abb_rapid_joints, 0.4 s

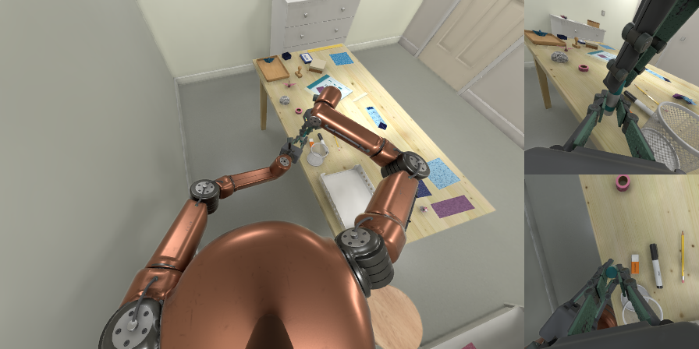R joints 46 70 -29 110 70 -90 41, 647 -407 865, 26 0 -97, 1 -100 0, 22. L joints 76 -2 -92 58 -23 -29 107, 650 -405 809, 62 -73 -29, -76 -65 0, 21. Torso joints 298. Camera 140 -19 1576, 43 -13 -90, -29 -96 0
T_ROB_R: MoveAbsJ [46.0,69.9,-29.4,109.8,70.4,-90.3,41.4], vmax, fine, tool0;
T_ROB_R: g_MoveTo 22.4;
T_ROB_L: MoveAbsJ [76.4,-2.4,-91.7,57.5,-22.7,-29.0,106.9], vmax, fine, tool0;
T_ROB_L: g_MoveTo 20.5;
Set_torso [297.6];

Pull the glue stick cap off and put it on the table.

T_ROB_R: MoveAbsJ [47.1,70.5,-28.8,109.9,71.6,-91.5,41.4], vmax, fine, tool0;
T_ROB_R: g_MoveTo 0.0;
T_ROB_L: MoveAbsJ [76.3,-2.3,-91.6,57.7,-22.9,-29.0,107.0], vmax, fine, tool0;
T_ROB_L: g_MoveTo 0.3;
